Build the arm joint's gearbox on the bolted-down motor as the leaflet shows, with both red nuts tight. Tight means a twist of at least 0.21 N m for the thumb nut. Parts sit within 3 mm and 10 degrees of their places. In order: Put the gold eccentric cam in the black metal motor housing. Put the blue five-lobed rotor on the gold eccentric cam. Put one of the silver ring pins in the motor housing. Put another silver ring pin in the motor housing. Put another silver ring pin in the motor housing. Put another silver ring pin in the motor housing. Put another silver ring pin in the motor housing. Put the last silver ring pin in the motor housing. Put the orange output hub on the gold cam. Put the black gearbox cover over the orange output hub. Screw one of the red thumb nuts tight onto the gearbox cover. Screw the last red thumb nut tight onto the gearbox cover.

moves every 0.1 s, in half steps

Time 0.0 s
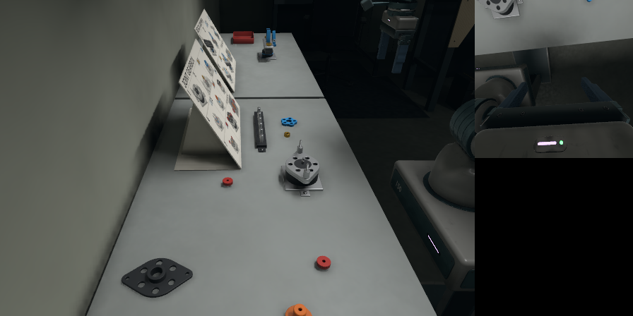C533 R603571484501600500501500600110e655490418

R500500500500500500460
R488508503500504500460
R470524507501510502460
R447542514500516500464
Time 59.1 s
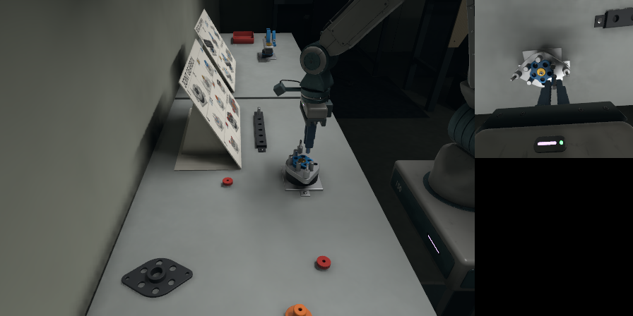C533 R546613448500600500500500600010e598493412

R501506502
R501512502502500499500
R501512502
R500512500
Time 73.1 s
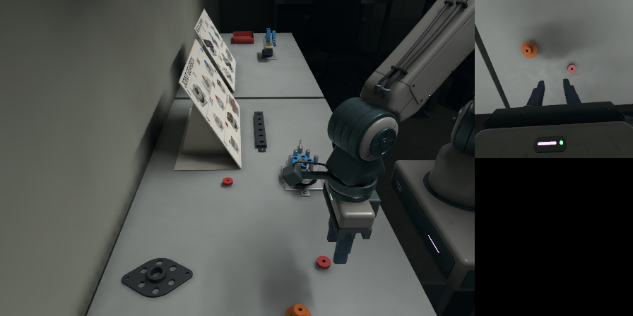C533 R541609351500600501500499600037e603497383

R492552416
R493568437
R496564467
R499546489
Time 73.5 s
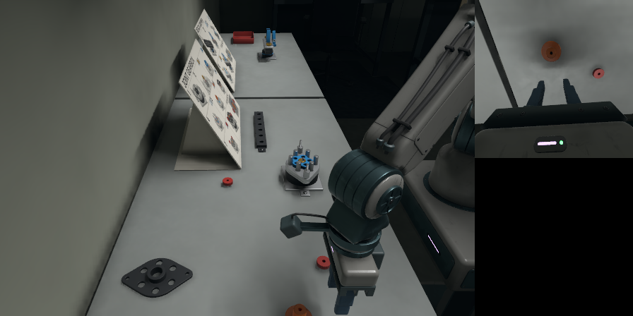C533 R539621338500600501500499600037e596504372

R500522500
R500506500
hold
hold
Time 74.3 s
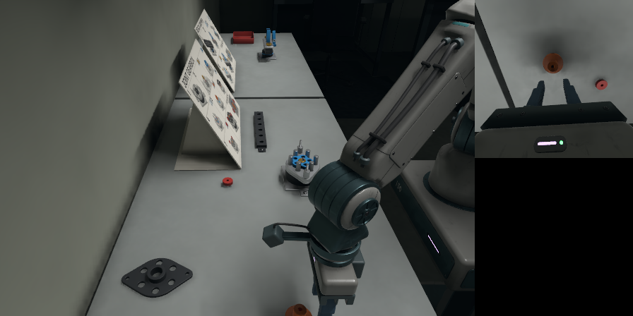C533 R531624338500600500500500600037e590508370

R448526502
R478534501
R499526498
R500512500
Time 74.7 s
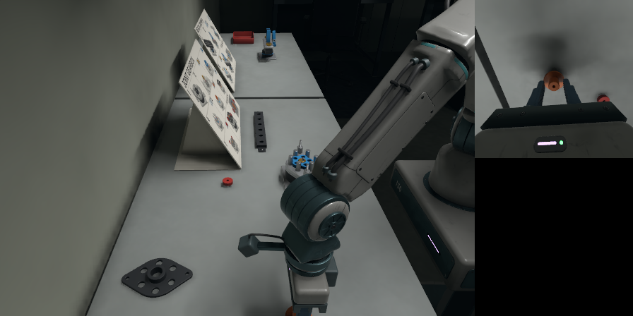C533 R525629338500600500500500600037e584513368

hold
hold
R501500502500500500463
hold
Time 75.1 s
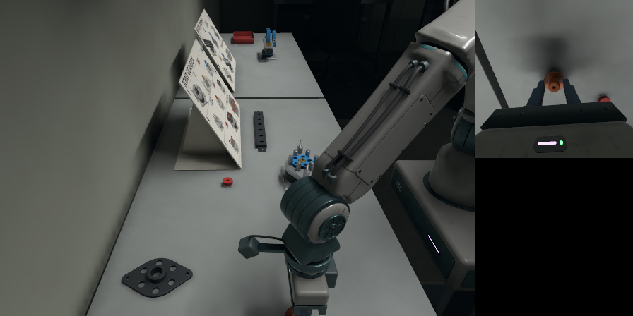C533 R525630338500600500500500600035e584513368

hold
hold
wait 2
R500472500
R500442500
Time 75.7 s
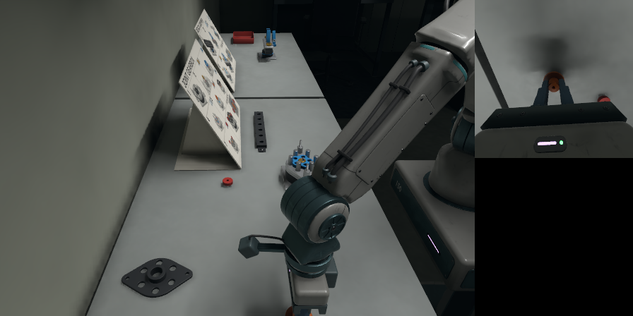C533 R525628338500600501500499600020e585512368

R502408504
R504396514
R508400540
R511418572500498500500
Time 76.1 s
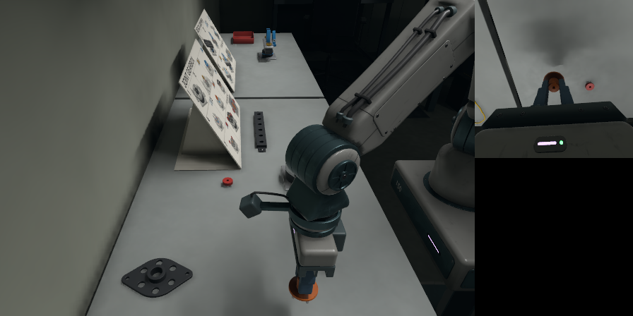C533 R526609341500600500500500600020e592504376

R515452599
R519478612500496500500
R519496617
R520498619
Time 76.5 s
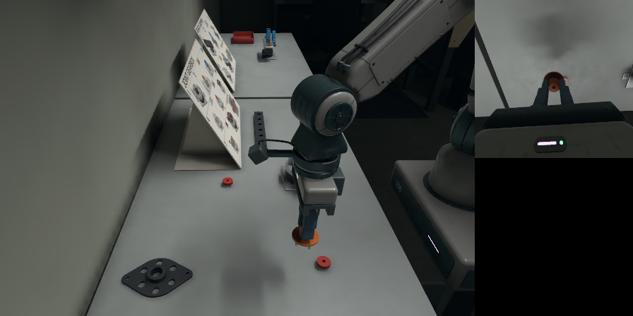C533 R529603363499600500497500600020e599496389

R520500619502498499500
R521500620502496499500
R520500619
R521500620500498500500
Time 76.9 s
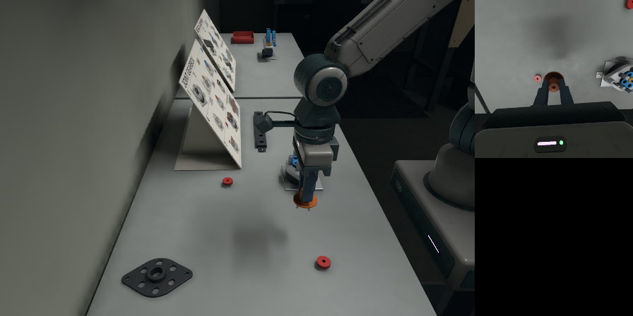C533 R533603387500600500496500600020e603492399

R520500619500498500500
R520500619502496499500
R520500619
R520498619502498499500
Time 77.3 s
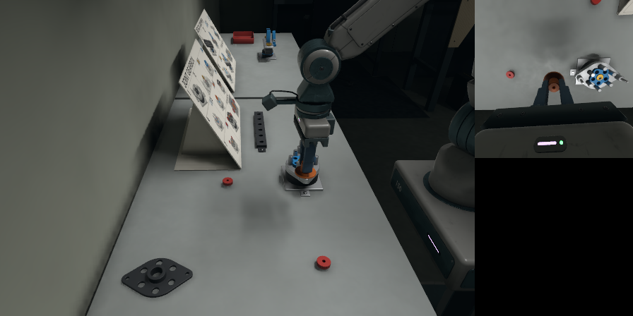C533 R537603411500600500494500600020e607491407

R521498620500498500500
R520502619e497500517
R518518609500498500500
R515536590
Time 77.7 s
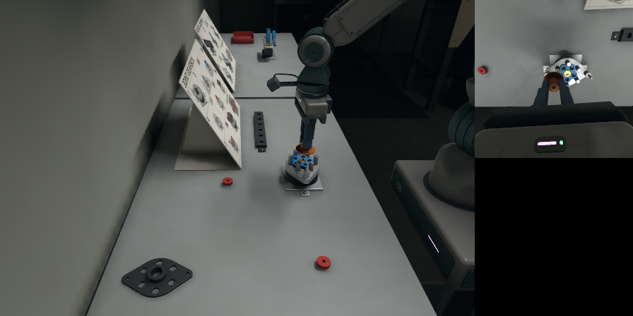C533 R541604434500600499492501600020e606491411

R508548556503498501500
R504548522
R501532502
hold
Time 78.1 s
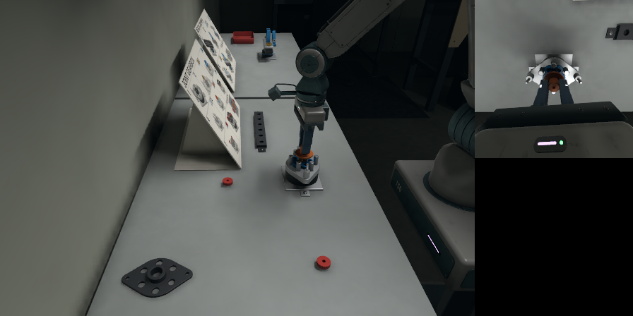C533 R542612441500600500491500600020e599493412

R500500500500500500500
hold
hold
hold
hold
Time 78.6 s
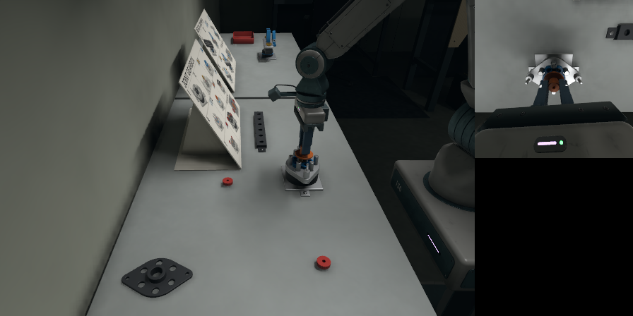C533 R542613441500600500491500600020e599493412

R499504498
R499508498
R499512498
R500510500
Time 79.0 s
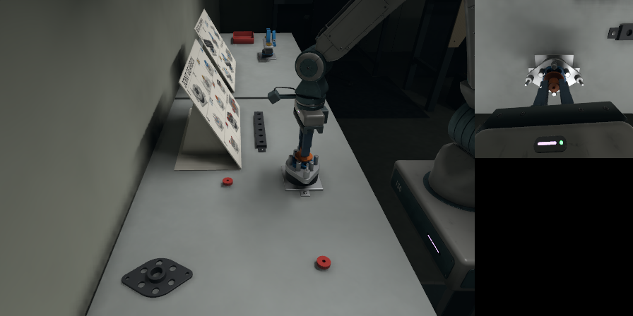C533 R542614441500600500491500600020e598493412

R500510500
R500510500
R500510500
R500510500
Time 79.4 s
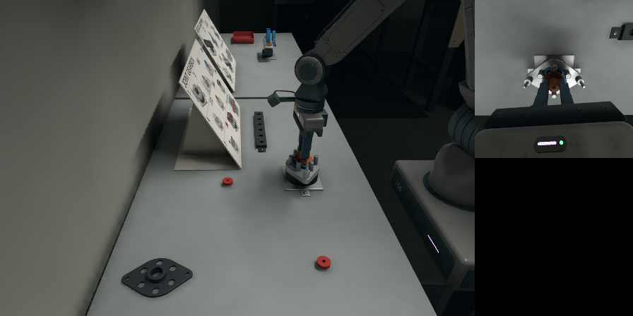C533 R542616441500600500491500600020e596494412

hold
R500504500
hold
hold
R500500500
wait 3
R500500500500500500510
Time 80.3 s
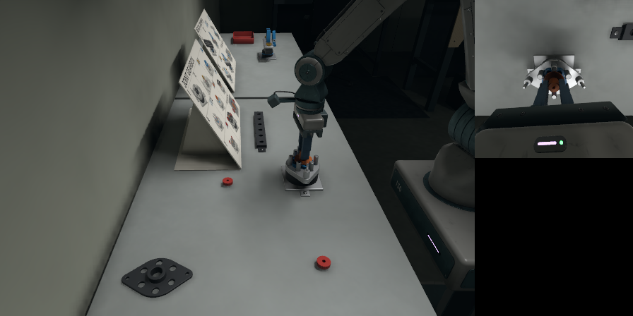C533 R542616441500600500491500600020e595494412

hold
hold
hold
R500492500
R500472500
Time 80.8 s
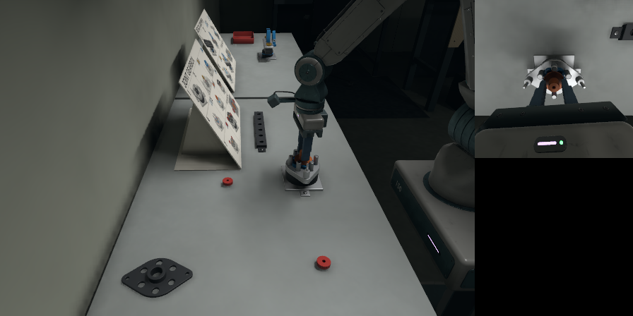C533 R542616441500600500491500600030e596494412

R489456490500502500500
R464456466499506503500
R437470441499510503521
R424486427499514503500
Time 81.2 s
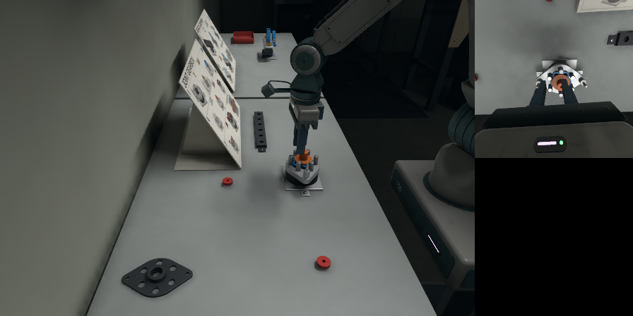C533 R536608435499600500495500600039e599493410

R420496423501516502500
R418500423499514503500
R419500421499514503500
R420500423499514503500
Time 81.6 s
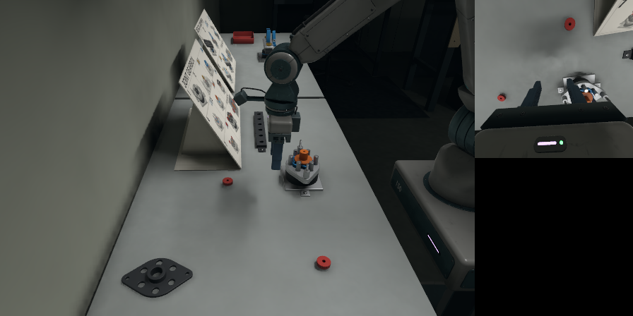C533 R519608420497600500506500600051e590497403

R420500423499514503500
R418502423500514504500
R418502423500516504500
R420500423500514504500
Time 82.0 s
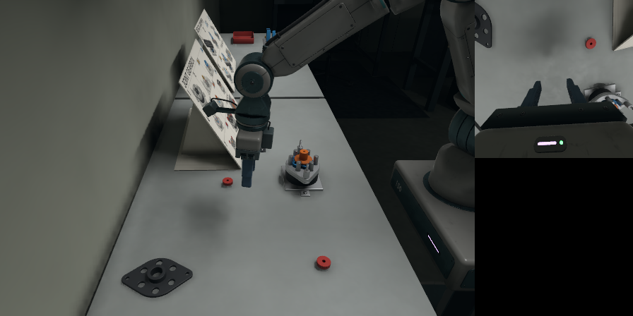C533 R503608404495600501516500599051e581504394

R420500423499514503500
R418500423499514503500e453552451
R418502423500514504500e451558452
R418500423502514504500
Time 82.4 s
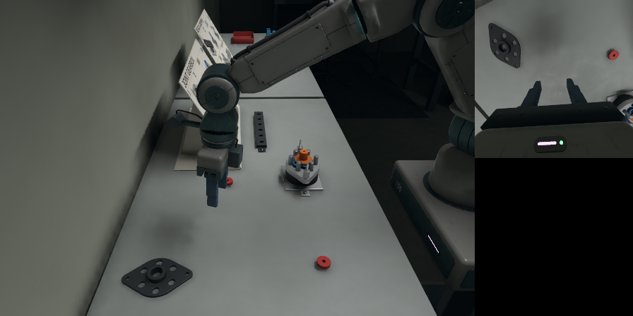C533 R487608388494600502526500597051e571514385

R419500425502514504500
R417500426500516504500
R421508424499514503500
R422522428499514503500
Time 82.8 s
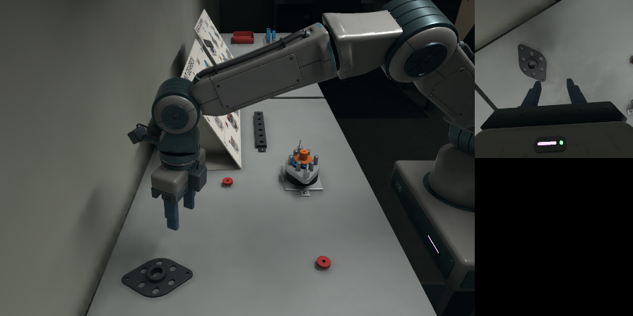C533 R470608372492600503536500593051e560530378

R431544437499512503500
R445570453500510504500
R466580470
R484570485501502502500
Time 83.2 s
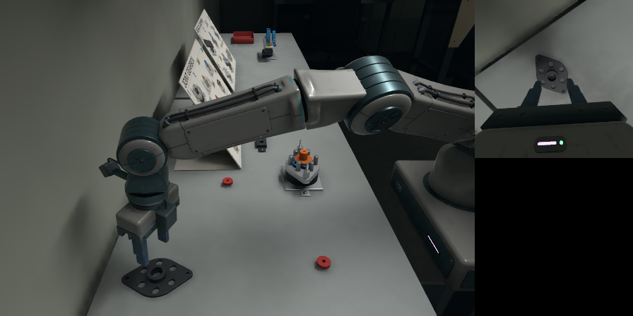C533 R459620362491599505542500591051e550549376

R494546496
R498522501
R500506500498500501500
hold
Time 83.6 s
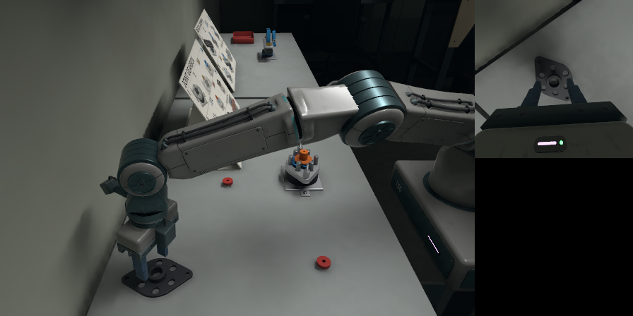C533 R459627361491599505542500591051e549553375

hold
R503514501
R505526497
R505532497
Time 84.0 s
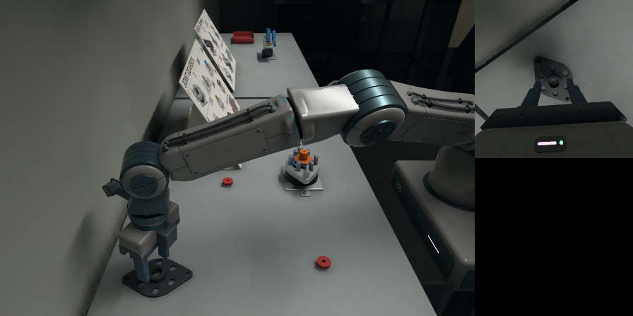C533 R459629361491599504542500591051e549553375

R502526499
R501516502
R500508500
hold
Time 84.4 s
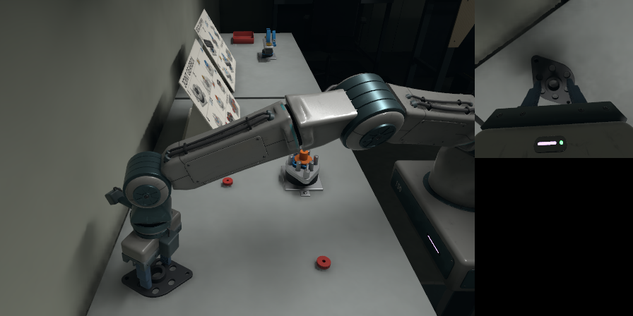C533 R459633361491599504542500591051e549554374

R500502500500500500460
R501500502500500500460
R501500502500500500464
hold
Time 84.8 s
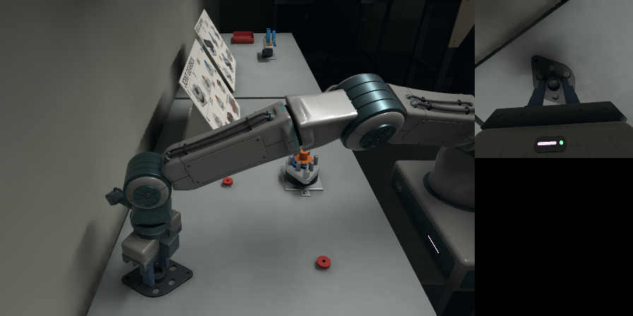C533 R459633361491599504542500591035e549554374

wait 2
R500474500
R500446500
R503412501
R508400507500496500500
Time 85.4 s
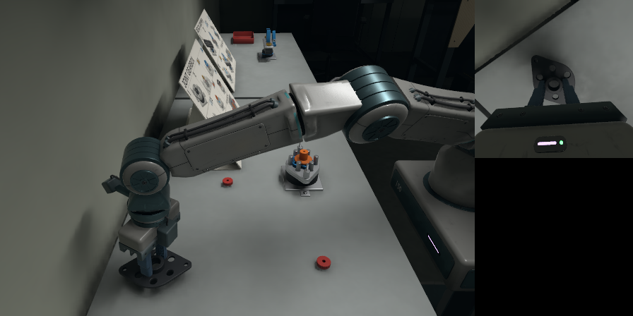C533 R460624361490599504542500591035e550550375

R524400524500488500500
R544416543500478500500
R564444561500468500500e561390513
R577472570502462499500e565396521
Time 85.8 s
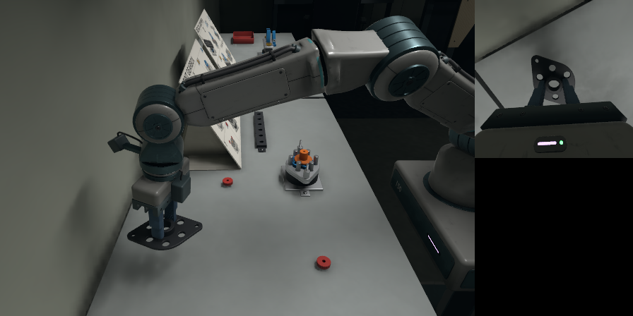C533 R467607368490599502529501596035e559531378

R582492577502458499500
R583498578502458499500
R582498581500458500500
R583498578500458500500
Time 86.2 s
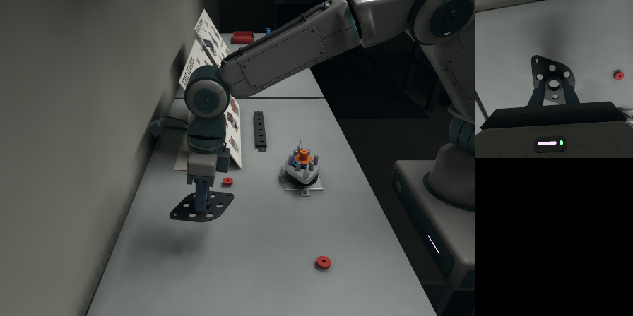C533 R484606384489599500500500600035e571514386

R584498580502458499500
R583500578502458499500
R583500578502458499500
R581498579500458500500
